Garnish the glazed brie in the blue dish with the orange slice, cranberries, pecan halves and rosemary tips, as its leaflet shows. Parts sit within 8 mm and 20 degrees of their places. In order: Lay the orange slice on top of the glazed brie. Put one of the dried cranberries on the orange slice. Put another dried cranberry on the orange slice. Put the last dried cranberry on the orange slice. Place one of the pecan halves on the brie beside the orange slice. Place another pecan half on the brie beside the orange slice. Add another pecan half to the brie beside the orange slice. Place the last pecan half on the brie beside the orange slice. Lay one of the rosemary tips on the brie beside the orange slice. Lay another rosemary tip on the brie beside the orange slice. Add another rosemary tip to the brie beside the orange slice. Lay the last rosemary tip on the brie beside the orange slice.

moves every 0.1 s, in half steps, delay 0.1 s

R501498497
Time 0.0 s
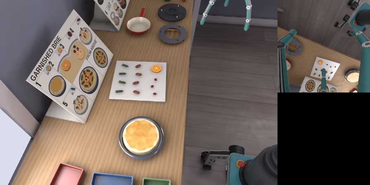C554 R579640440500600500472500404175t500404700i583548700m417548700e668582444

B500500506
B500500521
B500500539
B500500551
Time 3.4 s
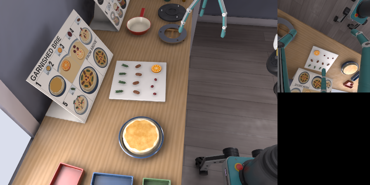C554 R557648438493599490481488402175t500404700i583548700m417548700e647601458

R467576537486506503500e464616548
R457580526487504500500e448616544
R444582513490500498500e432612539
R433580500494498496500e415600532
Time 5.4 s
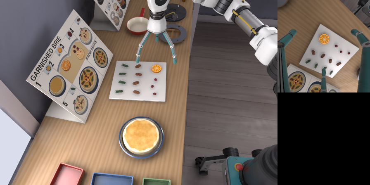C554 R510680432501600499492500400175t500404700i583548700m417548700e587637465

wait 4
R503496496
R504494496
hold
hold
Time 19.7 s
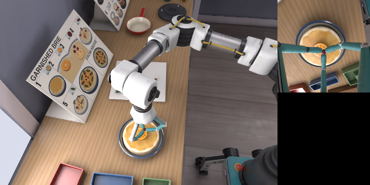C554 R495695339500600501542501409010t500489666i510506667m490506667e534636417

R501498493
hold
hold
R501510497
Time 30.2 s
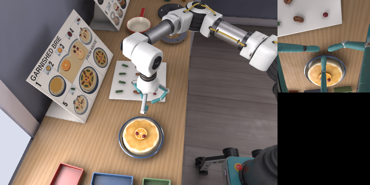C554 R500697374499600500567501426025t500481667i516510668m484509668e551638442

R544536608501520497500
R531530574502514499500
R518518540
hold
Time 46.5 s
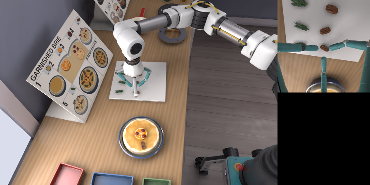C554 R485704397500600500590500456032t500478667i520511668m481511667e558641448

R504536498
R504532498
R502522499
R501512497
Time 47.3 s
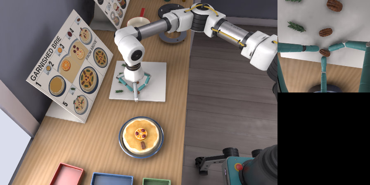C554 R485711397500600500590500457026t500481667i517510667m483510667e558644448

Rt500504501i496497501m504498501
Rt500504501m504498501
Rt500500499i499499499m501499499
R502502499t500502497i496498496m504497496
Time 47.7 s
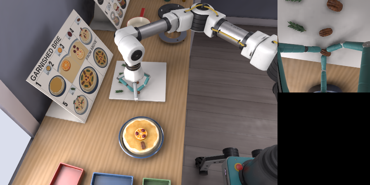C554 R485711397500600500590500457018t500485668i514508668m486508668e558644448

R502500499i495498496m505497496
R502486499t500503499i496498498m504498498
R503468496500502500500t500502500
R503446487500506500500i496499499
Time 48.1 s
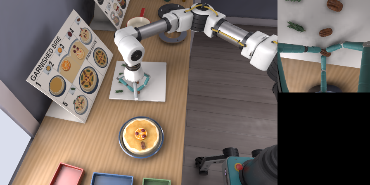C554 R485711397500600500590500457017t500485666i513507666m487507667e558644448

R504428473500514500500
R508422440500534500500
R510426405500558500500
R514444368500582500500
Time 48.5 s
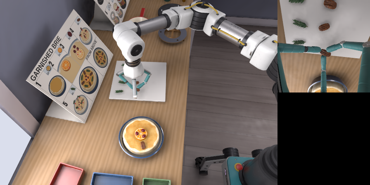C554 R486702393500600500586500450017t500485666i513507667m486507667e556641446

R517466343500596500500e433482426
R518484336500600500500e432486418
R517492343500596500500
R515498376499576498500
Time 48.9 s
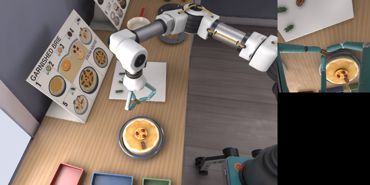C554 R487695370499600500552501415017t500485666i513507667m486507667e546637435

R511498411497554499500
R507498452497532499500
hold
hold
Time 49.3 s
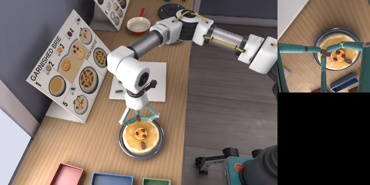C554 R489695353500600500518500402017t500485666i513507667m486507667e539636425

hold
hold
R502512499501502502500
R502528499501504502500
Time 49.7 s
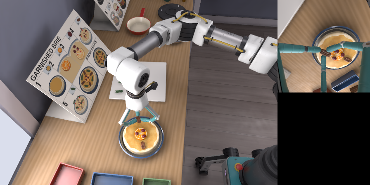C554 R489695352500600500516500401017t500485666i513507667m486507667e539636425

R503538501501506502500
R503538501
R502528499500504500500
R501516497i497499498m503499499
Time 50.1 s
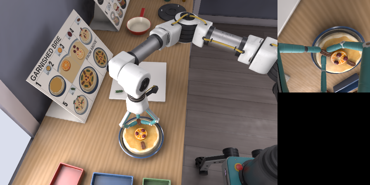C554 R489701353499600500513500401017t500485666i513507667m486507667e539639426

R503508496t500501500i499499500m501500500
Rt500499500i501500500m499500500
Rt500498500i501501500m499500500
R502498499t500498500i502501500m498501500
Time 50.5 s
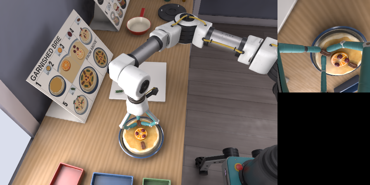C554 R489703352500600500512500401019t500484667i514508667m485508667e539640426

Rt500497500i502502500
Rt500497500m498501500
Ri501501500
R502496499i501501500
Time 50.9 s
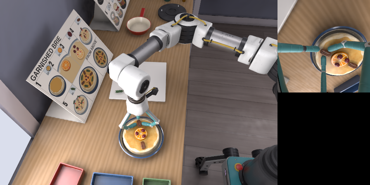C554 R489703353500600500512500401025t500480667i516510667m483509667e539640426

R501484497m499501500
R502472499t500500501i501500500
R503460505i501500500
R503456519500498500500t500498501i502501500m498501500
R502464553500496500500
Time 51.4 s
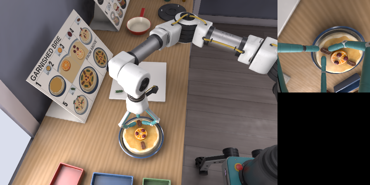C554 R489699353500600500512500401027t500480667i517510667m482510667e539639426

R501476587500494500500t500498500m499501500
R503490624500492500500
R503496647500490500500
R504498662502490499500
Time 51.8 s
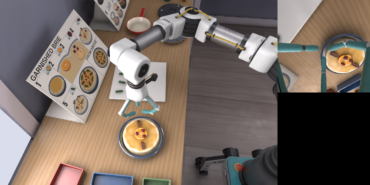C554 R489695365500600500515500401031t500478668i519511667m481511668e545637434

R504498666502490499500e582502582
R504504666503488501500e583502575
R503514665503488501500
R504526657503490501500
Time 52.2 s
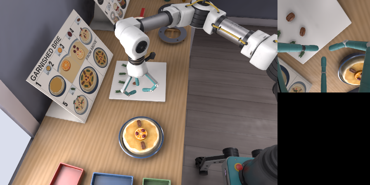C554 R489695393500600500521500402031t500478668i519511667m481511668e558638448

R504536644500492500500
R503534613500492500500
R504528579
R503518541
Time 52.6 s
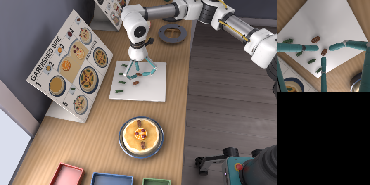C554 R490701417500600499527499404031t500478668i519511667m481511668e569641456

hold
R502500504
hold
hold
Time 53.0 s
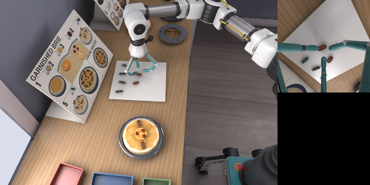C554 R490703423500600500528500404031t500478668i519511667m481511668e572641458

hold
R501510497
R501524497
R501536497
R501538497
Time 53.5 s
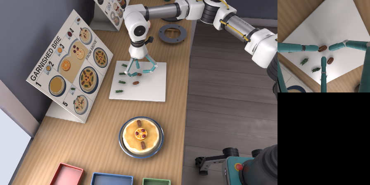C554 R490706423500600500528500404031t500478668i519511667m481511668e572642458

R501530497
R502520499
R502512499
Rt500503500i498499500m503499500
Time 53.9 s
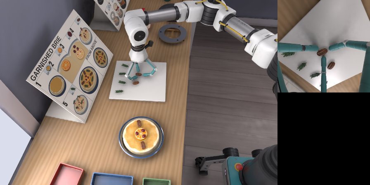C554 R490711423500600500528500404031t500478668i519511667m481511668e572644458

Rt500505500i496497500m504498500
Rm504497500
Rt500504501i496498500m504497500
Rt500504501i496498500m504497500
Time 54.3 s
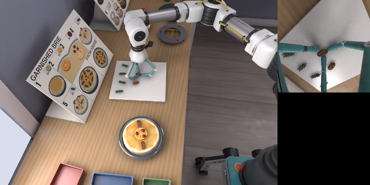C554 R490711423500600500528500404021t500483667i515508667m485509668e572644458

Rt500500501i496498500m501500500
Rt500500499i498499498m503499498
Rt500503498i496498497m505497497
R501498497
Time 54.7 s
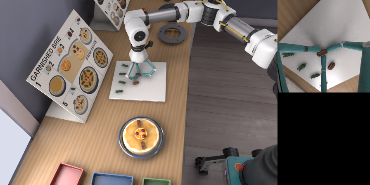C554 R490711423500600500528500404018t500484666i513508667m486508667e572644458

R503486496
R503470496
R504446489t500501500i498499499m503498499
R506428477500498500500
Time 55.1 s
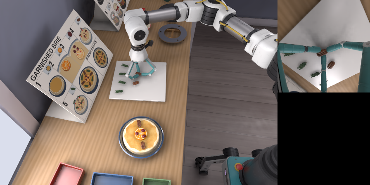C554 R490709423500600500528500404017t500485666i513507667m487508667e572644458

R512422444500492500500e480470488
R518426412502488499500t500502499
R523446378502482499500
R527466354502480499500
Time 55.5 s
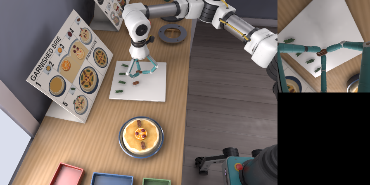C554 R492697413500600500532500405018t500484667i513507667m486508667e570640456

R529484342500478500500
R531492336500476500500
R533496335499476498500e433498442
R533498335499476498500e428496433
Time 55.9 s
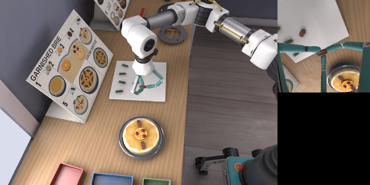C554 R496695388499600501544501410018t500484667i513507667m486508667e560638450

R533498335499476498500
R532500338500476500500
R531500345498478501500
R529498358498480501500
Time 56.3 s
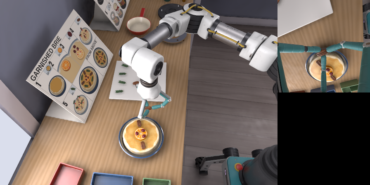C554 R501695361500600501556501417018t500484667i513507667m486508667e547637437

R523498387498484501500
R516498420
R510498457499494498500
R505498479
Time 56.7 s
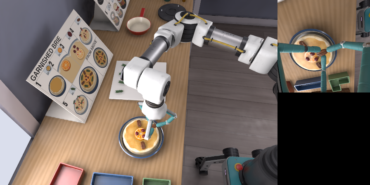C554 R504695343499600501563501422018t500484667i513507667m486508667e538637424

hold
R503498496498500501500
Rt500502498i499499499
hold
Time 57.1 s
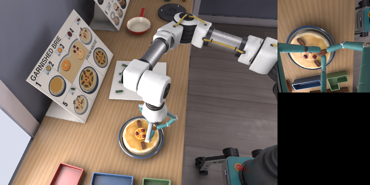C554 R504695341500600500563500423018t500485667i513507667m486508667e537637422

hold
R502512499500496500500
R502528499500492500500
R502538499502490499500
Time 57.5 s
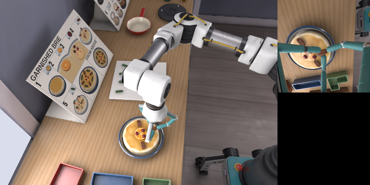C554 R504696341500600500564500423018t500485666i514507667m487508667e537637423

R502538499
R502528499
R502518499t500502500i499499500m502498499
Rt500501500m501499500
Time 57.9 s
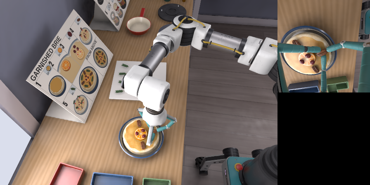C554 R504702342500600500567500426018t500485666i514507667m487508667e537640423

Rt500499500i501500500m499500500
Ri501501500m499501500
Rt500498500i502501500m498501500
Rt500497500i502502500m498501500
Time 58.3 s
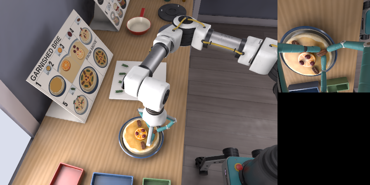C554 R504703342500600500567500426021t500483666i515508667m486508667e537641423

Rm498501500
Rm498501500
R501496497
R503486496
R502472499501498502500
R501460506501496502500i501500500m499501500
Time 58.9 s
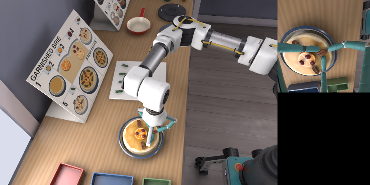C554 R504702342500600500567500426026t500481666i517509667m483510667e537641423

R497454520500488500500t500498501i502502500m497502500
R488464551500474500500t500497501
R475478584500458500500i502501500e538492557
R464490619500442500500e552498577
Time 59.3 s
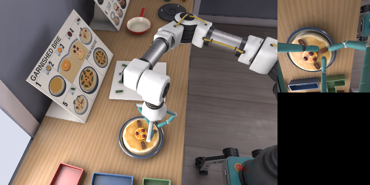C554 R503696345500600500572500430030t500479667i518511667m481511667e538638425

R458494642500430500500
R455498655500422500500
R454498660500420500500
R454506662503418501500
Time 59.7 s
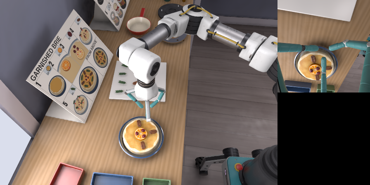C554 R497695367500600500592500460032t500478667i520511667m480512667e548638438

R455514659503418501500
R456526652503422501500
R461534639501428502500
R470536609501444502500
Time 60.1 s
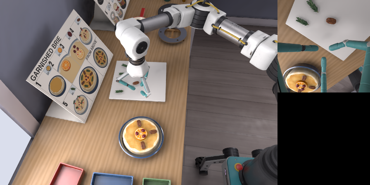C554 R489697393500600500600500505032t500478667i520511667m480512667e558640448

R478530576501460502500
R488516542
R496506518503490501500
hold
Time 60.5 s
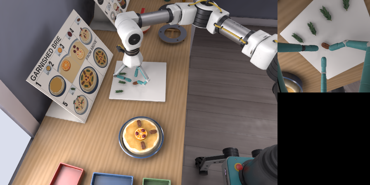C554 R484703409500600500595500532032t500478667i520511667m480512667e562642451

hold
hold
R503510496500500500500e500500500
R503524496
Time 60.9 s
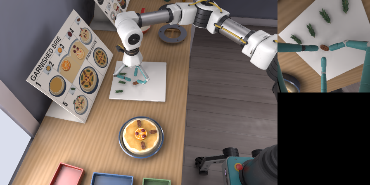C554 R484703410500600500594500533032t500478667i520511667m480512667e562642452

R503536496
R503538496
R503532496
R501522497
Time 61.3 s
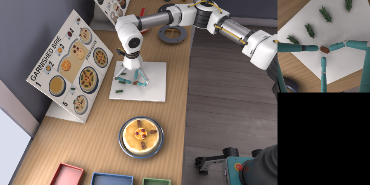C554 R484708409500600500594500533032t500478667i520511667m480512667e563643452

hold
R502504499t500502500i497499500m502499500
Rt500504500i496498500m504498500
Rt500504500i496498500m504498500
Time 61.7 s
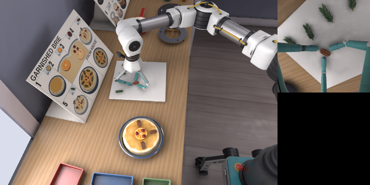C554 R484711409500600500594500533031t500478667i519511667m481511667e563644452

Rt500504501i496498500m504497500
Rt500504501i496498500m504497500
Rt500504501i496498500m504497500
Rt500499500i499499499m501500499
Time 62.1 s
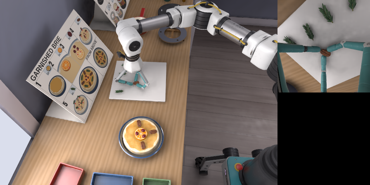C554 R484711409500600500594500533020t500484667i514508668m486508667e563644452

Rt500502498i497498497m503498497
Rt500503498i495497497m505498497
R502486499
R503470496
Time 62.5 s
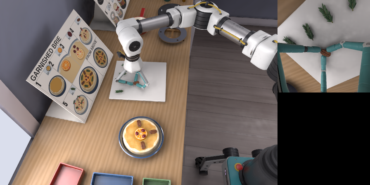C554 R484711409500600500594500533018t500485666i513507667m486508667e563644452

R501446488i496498498
R500428473
R497420441500502500500
R495426406500506500500
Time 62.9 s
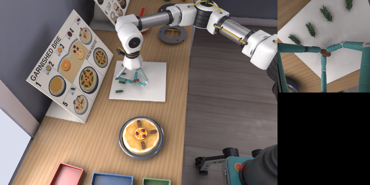C554 R484705408500600500594500533017t500485666i513507667m487508667e562642451

R492446369500510500500
R490466344500512500500
R490482330500512500500e421488415
R490492326500512500500
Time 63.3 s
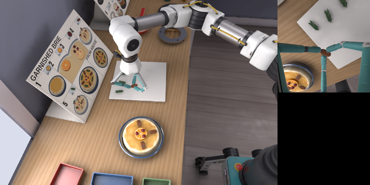C554 R483695390500600500596500528017t500485666i513507667m487508667e552639443

R489496324500512500500
R490498326500512500500
R489498333500510500500
R492498347498510501500
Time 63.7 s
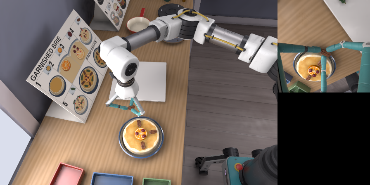C554 R480695361500600501598500522017t500485666i513507667m487508667e539637426

R496498381498508501500
R496498417498506501500
R499498453
hold
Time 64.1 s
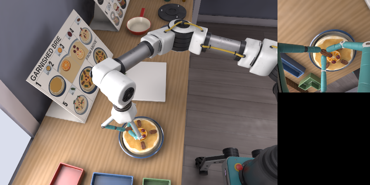C554 R479695340500600500599500517017t500485666i513507667m487508667e531636410

hold
hold
hold
R500514500500504500500i495499498m504497498
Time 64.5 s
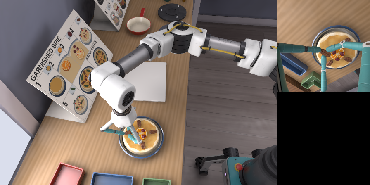C554 R479695337500600500599500516017t500485666i513507667m487508667e530636408

R500528500500506500500
R500540500500506500500
R500538500
R501528497501502502500
